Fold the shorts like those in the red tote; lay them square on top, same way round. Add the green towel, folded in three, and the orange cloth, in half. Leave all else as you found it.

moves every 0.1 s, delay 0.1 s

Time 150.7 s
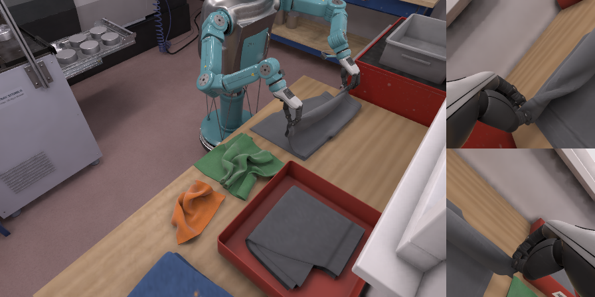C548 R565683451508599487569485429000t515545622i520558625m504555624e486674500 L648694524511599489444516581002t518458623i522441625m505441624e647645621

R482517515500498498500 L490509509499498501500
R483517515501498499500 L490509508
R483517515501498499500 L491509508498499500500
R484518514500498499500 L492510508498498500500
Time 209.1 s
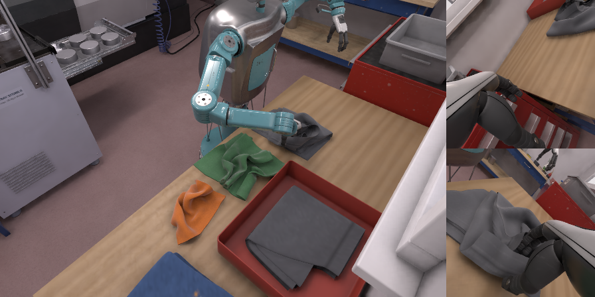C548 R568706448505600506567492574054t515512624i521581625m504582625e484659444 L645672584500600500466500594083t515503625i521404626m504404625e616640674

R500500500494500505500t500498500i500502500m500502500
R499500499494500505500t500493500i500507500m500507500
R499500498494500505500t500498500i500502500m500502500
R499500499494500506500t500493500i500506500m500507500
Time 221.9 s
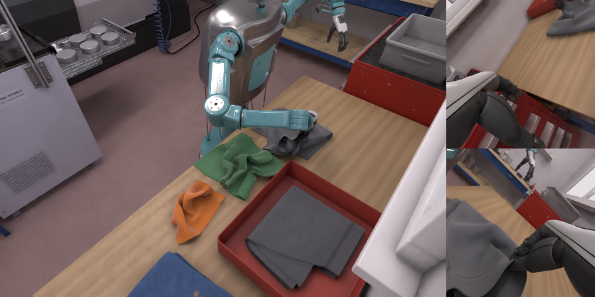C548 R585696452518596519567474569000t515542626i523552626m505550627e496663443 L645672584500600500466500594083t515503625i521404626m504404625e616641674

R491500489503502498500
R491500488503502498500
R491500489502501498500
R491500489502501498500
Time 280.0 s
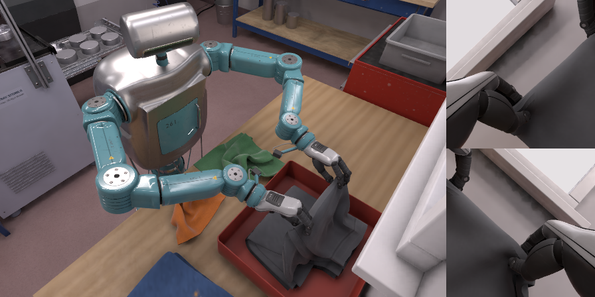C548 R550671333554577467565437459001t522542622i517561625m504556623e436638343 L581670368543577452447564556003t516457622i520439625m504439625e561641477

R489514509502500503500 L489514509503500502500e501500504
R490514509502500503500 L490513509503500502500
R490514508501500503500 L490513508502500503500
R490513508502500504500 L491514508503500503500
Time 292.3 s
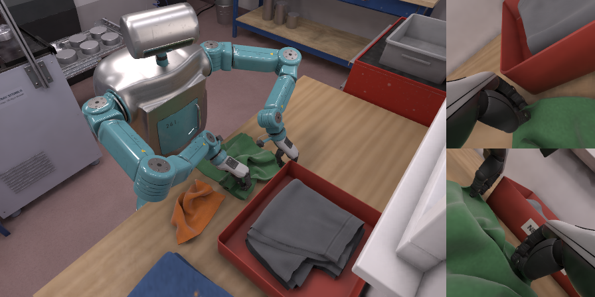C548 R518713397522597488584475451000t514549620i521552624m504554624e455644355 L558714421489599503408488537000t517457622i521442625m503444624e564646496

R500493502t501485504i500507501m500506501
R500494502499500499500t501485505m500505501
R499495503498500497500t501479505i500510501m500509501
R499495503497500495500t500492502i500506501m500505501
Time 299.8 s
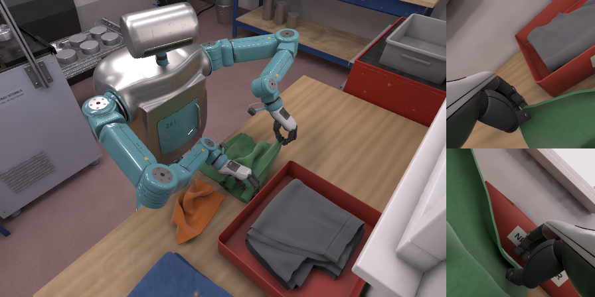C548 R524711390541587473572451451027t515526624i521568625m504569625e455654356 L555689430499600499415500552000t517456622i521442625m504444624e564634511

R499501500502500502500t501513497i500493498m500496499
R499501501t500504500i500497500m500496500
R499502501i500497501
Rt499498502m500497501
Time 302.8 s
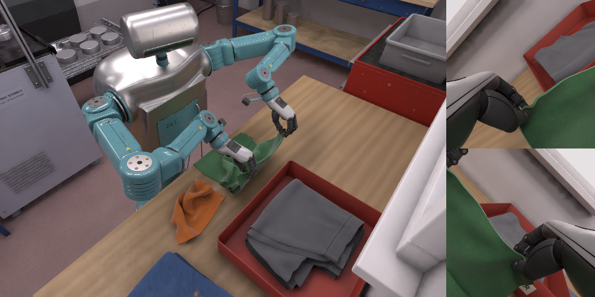C548 R519684391526595483579469447000t515543622i524554624m504554624e449635350 L555678431514598487422519560000t517456622i521442625m504444624e562633518

R497461501501500502500t504523489 L500492499498503497500
R496458502499500498500i500482492
R497471502498500497500t506524489 Lm500507497
R499488500m501493497 Lt502478489
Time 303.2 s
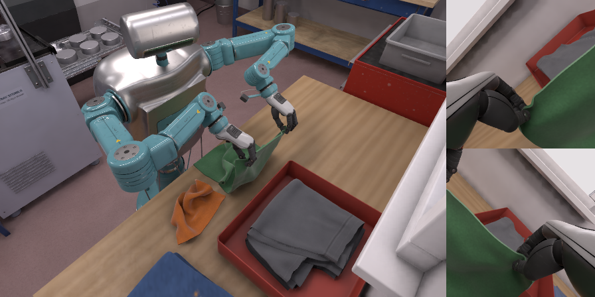C548 R518668391524596485580472446000t513543622i520555625m504553623e446625350 L555675431519597483426525562000t516456622i518442625m504445624e562632520

Li502520491
Rt504525488
R500500500m501491497
Rm501491496 Lm501508496
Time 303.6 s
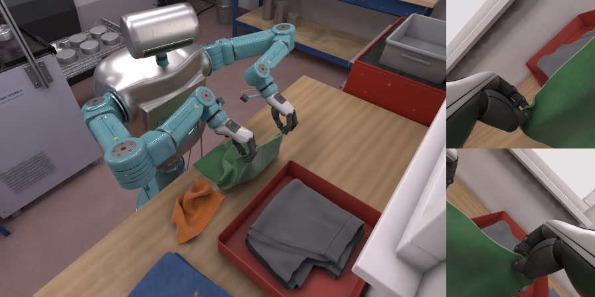C548 R518665391525596484579470447000t515543623i523554625m504554624e446624350 L555675431518597483426525562000t519457622i524443625m504445624e562632520

Li494518492
hold
hold
hold
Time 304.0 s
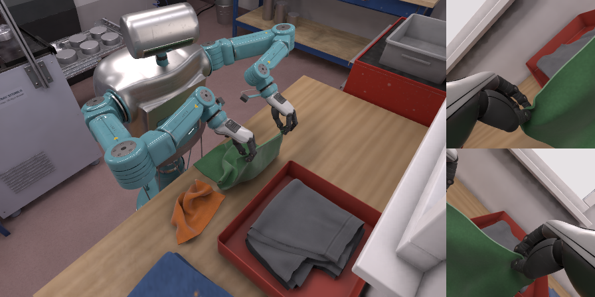C548 R518665391525595484579470447000t515543623i523554625m505554625e446624350 L555675431518597483426525562000t518456622i524444625m504446624e562632520

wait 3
R503493495 L502487496499500499500
R506486491 L504474493499499498500
R507483489 L505468491499499498500
R506484489 L504468491500500498500
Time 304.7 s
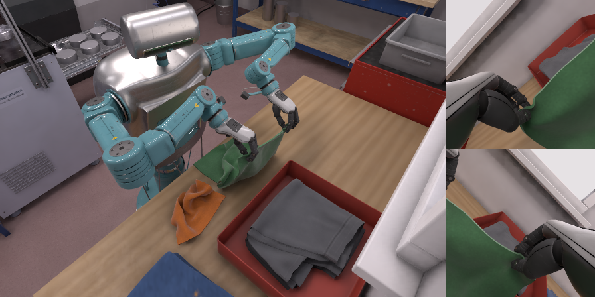C548 R519662389525595484579470447000t515543623i523554625m505554625e445623350 L556670429520596482426527561000t517456622i524444625m504446624e562630519

R507484489e493490499 L505468491499500498500
R507482490e494490500 L505467491499500498500e497483492
R505473493499500498500e495487501 L504464494498500497500e497483497
R503464496498500497500 L502461496497500496500e496484497
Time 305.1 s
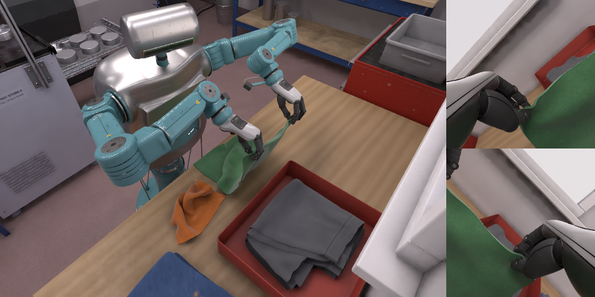C548 R522656385525596484579470447000t515543623i523554625m505554625e442619350 L558656426522596481426529561000t517456622i524444625m504446624e561624516

R501460498497500496500 L501460498497500496500e496485499
R501460498497500496500 L502460499497500496500
R501461498497500496500 L502461499497500496500
R502462499497500496500 L501462499497500496500
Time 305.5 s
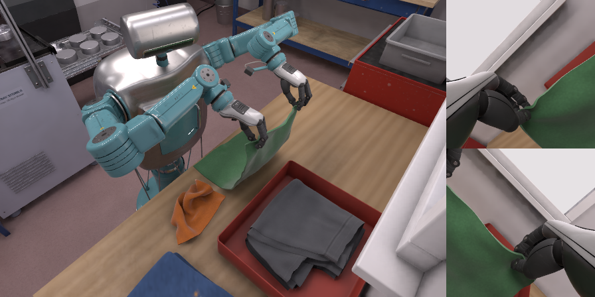C548 R523640383529594480578465448000t515543623i523554625m505554625e440612351 L559640424527593477428536560000t517456622i524444625m504446624e560618515

R501464500498500496500 L500463499497500496500
R500464500498500495500 L500465500497500496500
R500465500497500496500e495483507 L500465500497500496500e494486499
R500466501497500496500e495483508 L500466501497500496500e494486500
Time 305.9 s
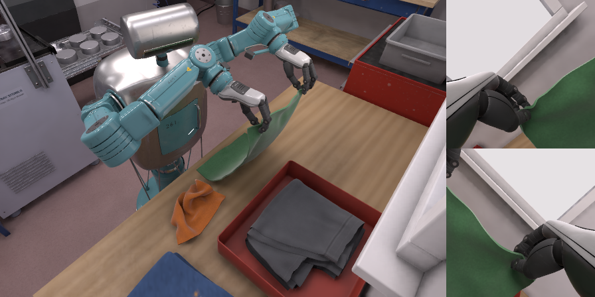C548 R523624383535591477575458449000t515543623i523554625m505554625e439607354 L560624424532591473430542558000t517456622i524443625m504446624e558613514

R500466502497500496500e497485508 L501467501497500496500e494487499
R501467502498500496500e498487508 L501468501497500496500
R501469501498500496500 L501468502497500497500
R501469502497500496500 L501469503497500497500
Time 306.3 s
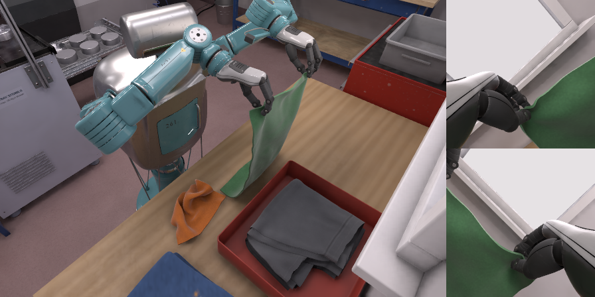C548 R524610383539588474573453451000t515543623i523554625m505554625e438600357 L560610424537588469433548556000t517456622i524443625m504445624e555607514

R501469503497500496500 L501469503497500496500
R502470503498500496500 L502470503497500496500
R502471503498500496500 L502471503497500496500
R502471504498500496500 L502471504497500496500
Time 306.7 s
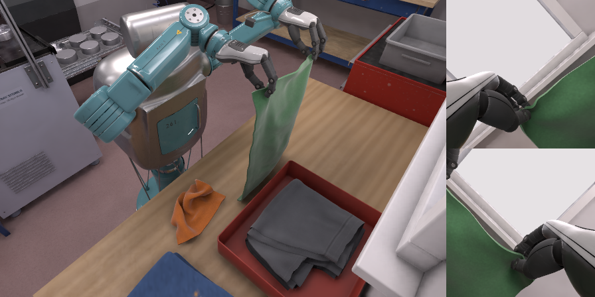C548 R524597384544585471570447453000t515543623i523554625m505554625e438596361 L561597425541585466435553554000t517456622i524443625m504445624e554604513

R502472504497500496500 L502472504497500496500
R502475503498500496500e499489511 L503475504498500497500e494491501
R502484502 L502485502498500498500
R501494501499500499500 L500494501
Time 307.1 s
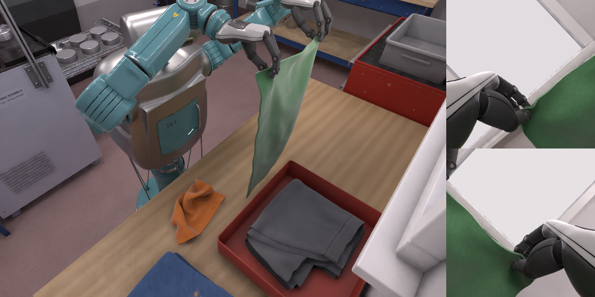C548 R525585386548581468568442454000t515543623i523554625m505554625e438591365 L562585426545581463438558552000t517456622i524443625m504445624e552600513

hold
hold
L500500500
hold
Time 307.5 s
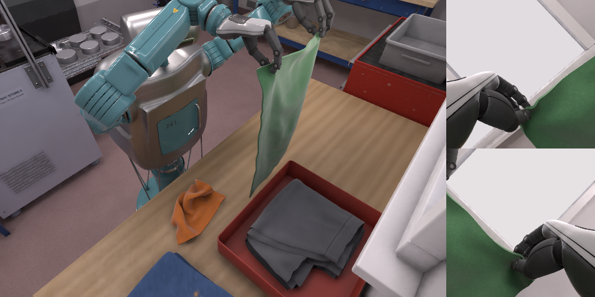C548 R526584386549581467567441455000t515543623i523554625m505554625e438590366 L562584426546580462438560551000t517456622i524443625m504445624e551600513

hold
hold
hold
hold
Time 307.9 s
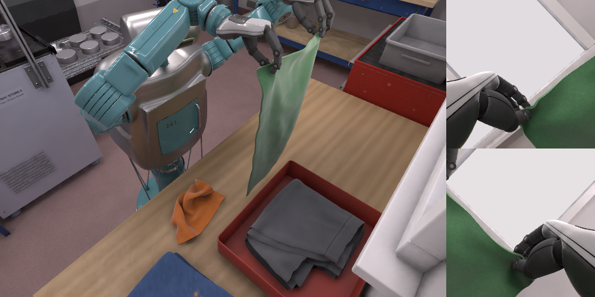C548 R526584386549581467567441455000t515543623i523554625m505554625e438590366 L562584426546580462438560551000t517456622i524443625m504445624e551600513

hold
hold
hold
hold
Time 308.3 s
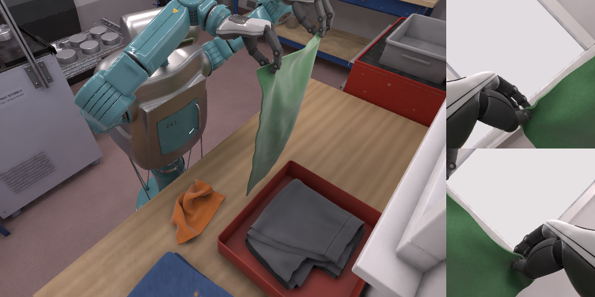C548 R526584386549581467567441455000t515543623i523554625m505554625e438590366 L562584426546580462438560551000t517456622i524443625m504445624e551600513

hold
hold
hold
hold
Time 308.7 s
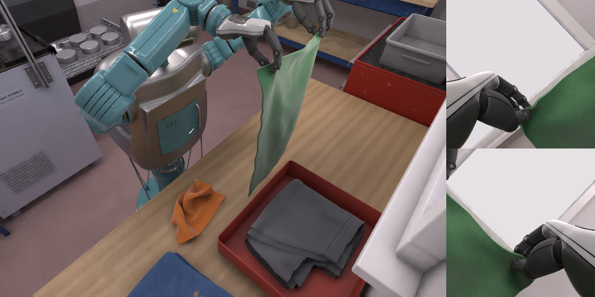C548 R526584386549581467567441455000t515543623i523554625m505554625e438590366 L562584426546580462438560551000t517456622i524443625m504445624e551600513

hold
hold
hold
hold
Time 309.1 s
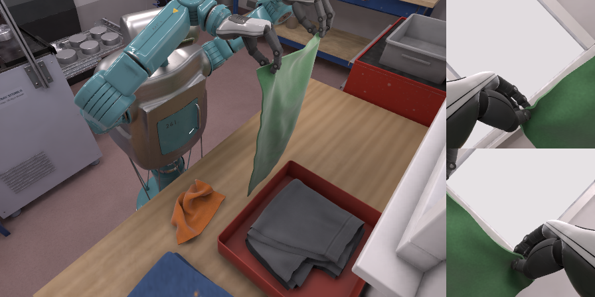C548 R526584386549581467567441455000t515543623i523554625m505554625e438590366 L562584426546580462438560551000t517456622i524443625m504445624e551600513

hold
hold
hold
hold
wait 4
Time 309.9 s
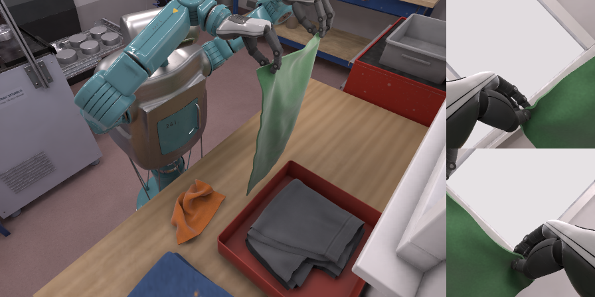C548 R526584386549581467567441455000t515543623i523554625m505554625e438590366 L562584426546580462438560551000t517456622i524443625m504445624e551600513

hold
hold
hold
hold
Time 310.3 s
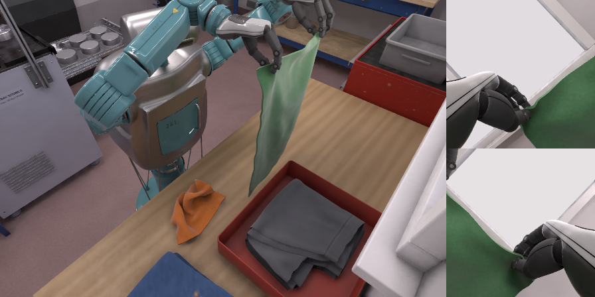C548 R526584386549581467567441455000t515543623i523554625m505554625e438590366 L562584426546580462438560551000t517456622i524443625m504445624e551600513

hold
B500503500
B499509500
B498519501
B498530501
B498540501
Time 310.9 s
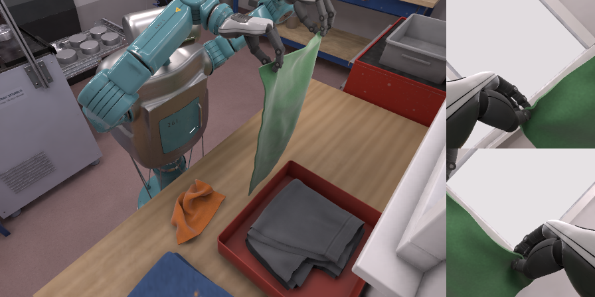C548 R528584388549581467567441455000t515543623i523554625m505554625e440590369 L564584429546580462438560551000t517456622i524443625m504445624e554600516

B497548502
B496554502
B495559502
B495563502
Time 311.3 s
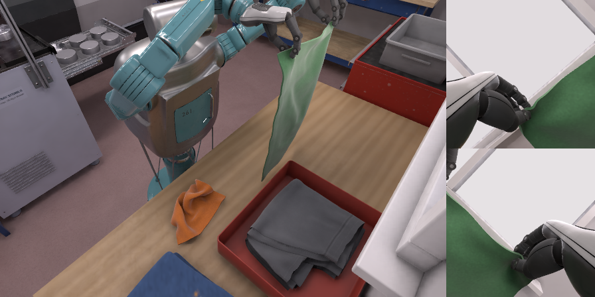C548 R541584405549581468567441455000t515543623i523554625m505554625e453591385 L577584446546580462438560551000t517456622i524443625m504445624e566600533

B495566503
B495567503
B495567502
B496564502
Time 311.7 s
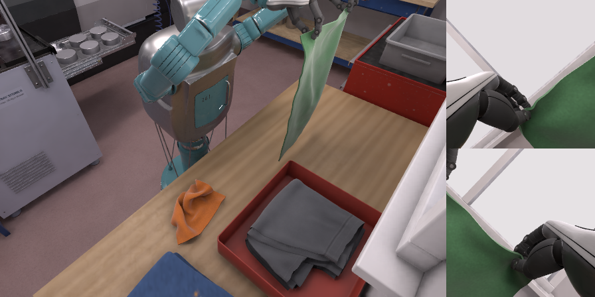C548 R560584428549581468568441456000t515543623i523554625m505554625e472590407 L596584470546580462437560550000t517456622i524443625m504445624e583600556

B496560502
L500500499501500500500 B496554502
B496548502
B497540502
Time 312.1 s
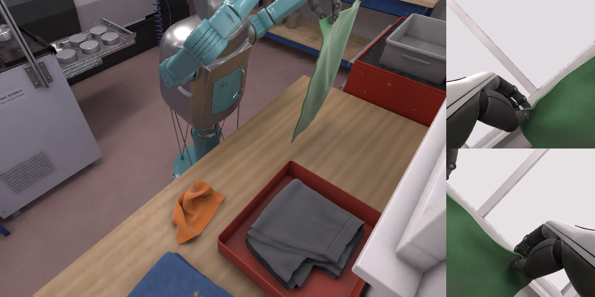C548 R577584450550581468568441456000t515543623i523554625m505554625e489590428 L613584492546581463437559550000t517456622i524443625m504445624e600600578

B498531501
B499521500
B499511500
hold
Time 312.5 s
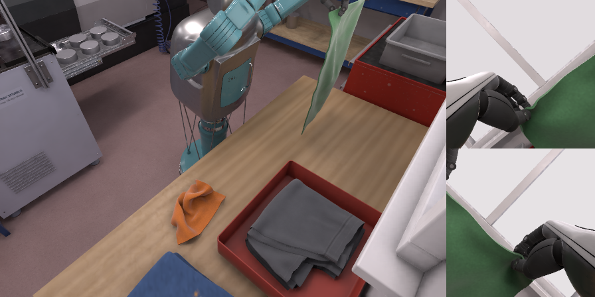C548 R586584462550581468568441457000t515543623i523554625m505554625e498590440 L622584504546581463437559550000t517456622i524443625m504445624e608600589

hold
hold
hold
hold
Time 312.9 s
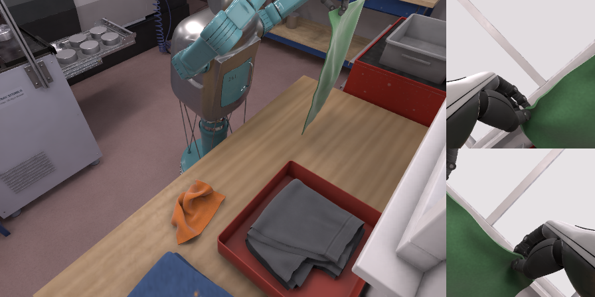C548 R586584462550581468568441456000t515543623i523554625m505554625e499590440 L621584504546581463437559550000t517456622i524443625m504445624e608600590

hold
hold
hold
hold
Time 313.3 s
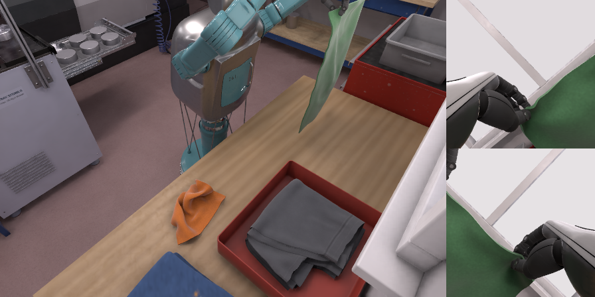C548 R586584462550581468568441456000t515543623i523554625m505554625e499590440 L622584504546581463437559550000t517456622i524443625m504445624e609600590

hold
hold
hold
hold
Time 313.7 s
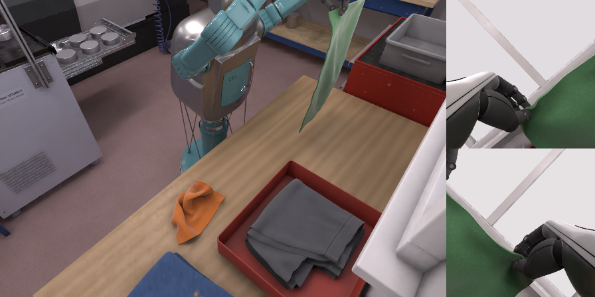C548 R586584462550581468568441457000t515543623i523554625m505554625e499590440 L622584504546581463437559550000t517456622i524443625m504445624e609600590

hold
hold
hold
hold
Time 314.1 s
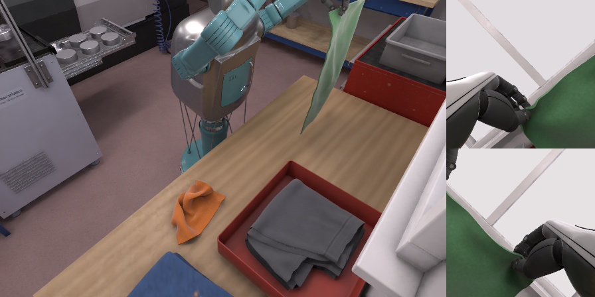C548 R586584462550581468568441457000t515543623i523554625m505554625e499590440 L622584504546581463437559550000t517456622i524443625m504445624e609600590

hold
hold
hold
hold
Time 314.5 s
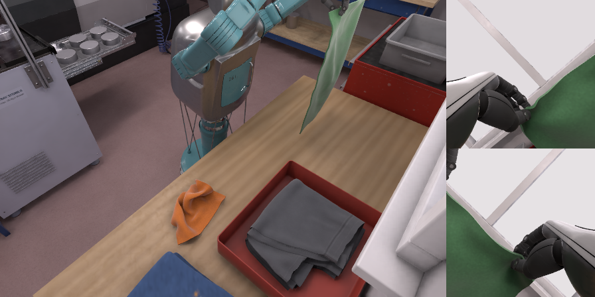C548 R586584462550581468568441457000t515543623i523554625m505554625e499590440 L622584504546581463437559550000t517456622i524443625m504445624e609600590

hold
hold
hold
hold
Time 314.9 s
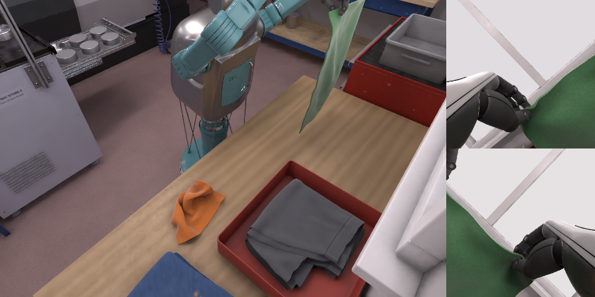C548 R586584462550581468568441457000t515543623i523554625m505554625e499590440 L622584504546581463437559550000t517456622i524443625m504445624e609600590

hold
hold
hold
hold
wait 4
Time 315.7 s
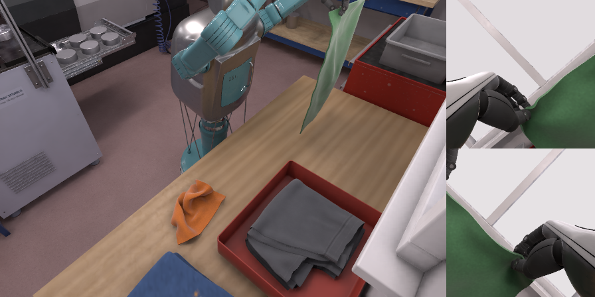C548 R586584462550581468568441457000t515543623i523554625m505554625e499590440 L622584504546581463437559550000t517456622i524443625m504445624e609600590

hold
hold
hold
R504500488499500499500 L504500488499500499500
R509500476498500497500 L509500476497501497500
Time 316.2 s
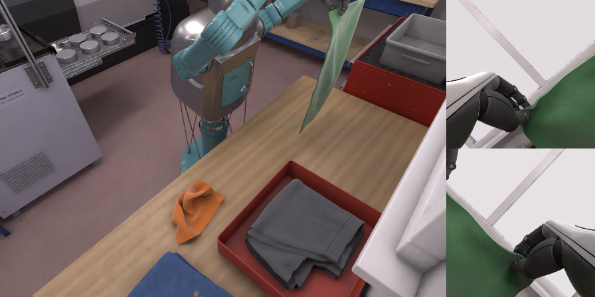C548 R586584462550581468568441457000t515543623i523554625m505554625e499590440 L622584504546581463437559550000t517456622i524443625m504445624e609600590

R511501469498501497500 L511501468497501497500
R511501470499501497500 L512501469497500497500
R511500473498500496500 L511500472497500497500
R511500473498500496500 L511500473498501496500
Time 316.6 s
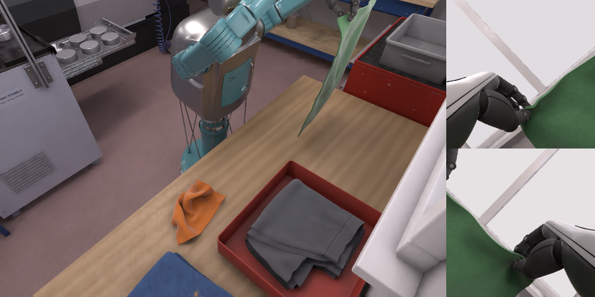C548 R590584451552578466566438457000t515543623i523554625m505554625e498594436 L626584492549578460439563548000t517456622i524443625m504445624e610600583

R511500472498500497500 L512501472498501496500e500499483
R511501473498501497500e497507493 L512501473497500497500
R511500474498501497500 L512500474497500497500
R511500474498500497500 L512500474498500497500
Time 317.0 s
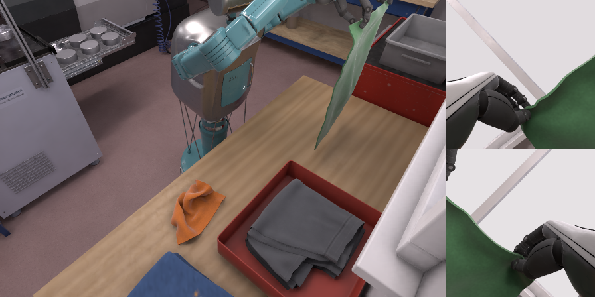C548 R595584440556575464563434459000t515543623i523554625m505554625e497598432 L631584481552574458442567547000t517456622i524443625m504445624e610599575

R512501474498500497500 L513500474498500497500
R513501475498500496500 L513500475497501497500
R514500476498500496500 L513501475497501497500
R514501475498500497500 L514501475497500497500
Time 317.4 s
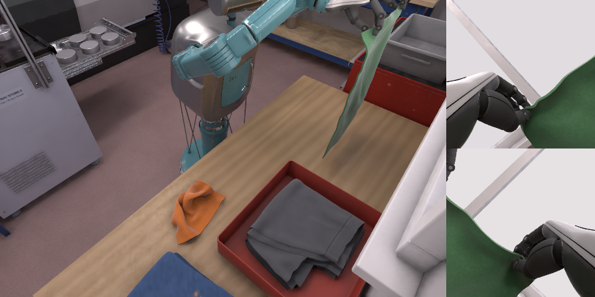C548 R600584429559571461559430461000t515543623i523554625m505554625e498602430 L636584470554571455445571545000t517456622i524443625m504445624e610601567

R515502473498500497500e504507498 L516502473497500496500e498502480
R516503472498500496500e505507498 L517503472497500496500
R517504472498501496500e507509499 L517504472497501496500i496519491
R518506472497501496500e509509500 L517505471497501496500
